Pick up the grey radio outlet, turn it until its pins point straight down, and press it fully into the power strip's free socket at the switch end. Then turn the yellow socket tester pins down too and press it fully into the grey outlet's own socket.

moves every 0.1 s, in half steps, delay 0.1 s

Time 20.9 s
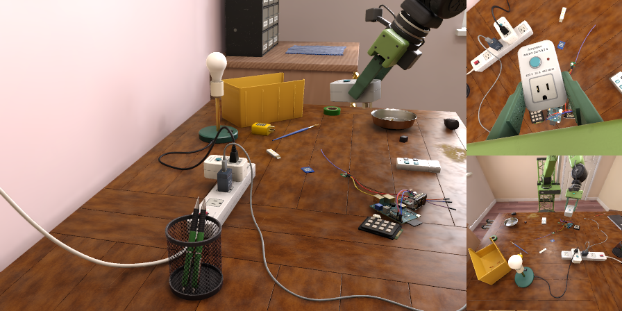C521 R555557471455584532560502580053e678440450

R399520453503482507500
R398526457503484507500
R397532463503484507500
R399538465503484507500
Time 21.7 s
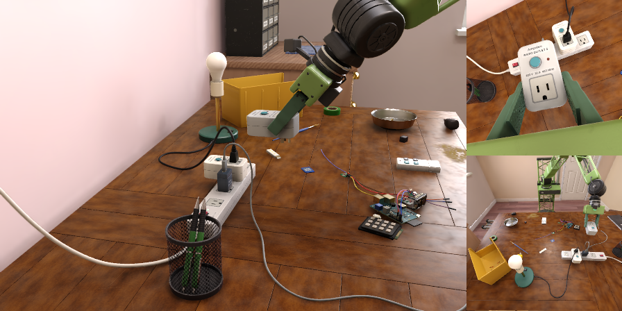C521 R511570454444579523539501592053e651475444

R408554481503488505500
R414558490503490505500
R429556497501494504500
R448550505
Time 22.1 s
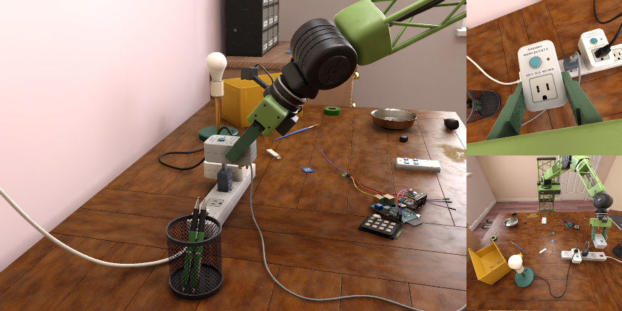C521 R492582450440577521532499595053e639498443

R468538508500498502500
R482526507
R493510505
R498502502
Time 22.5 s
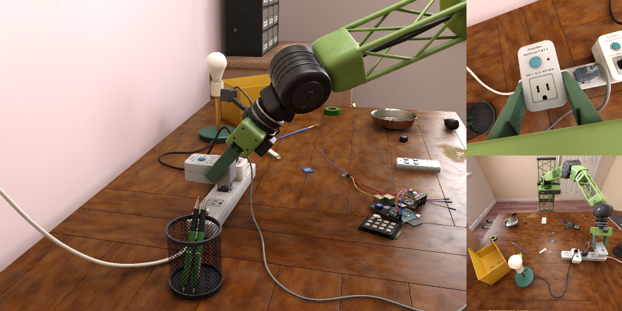C521 R486589451439577520531500595053e636507444

hold
hold
hold
R499506504
R495512507
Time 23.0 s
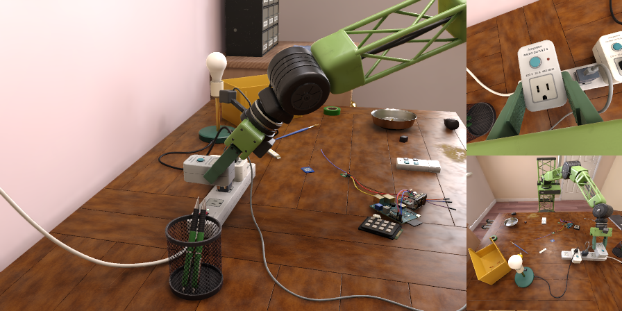C521 R486589452439577520531500595053e635508444

R490522510
R489528514502502500500
R489528514502502502500
R492524509
